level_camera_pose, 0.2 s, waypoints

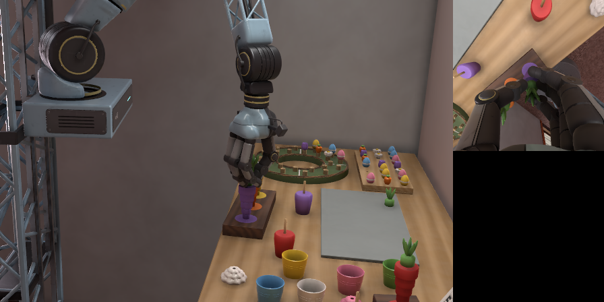R 80 492 1410, 0 100 0, -81 0 -59, 15, tips 0 -13 173, 30 7 173, 0 25 179, -30 6 174. Base. Camera 636, 1 29 96, 100 -3 0
R520623603500600500419500441015t500500500i500500500m500500500r500500500 B500500500

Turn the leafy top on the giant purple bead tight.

R520623603500600500414500449000t500512495m500472490r500498500
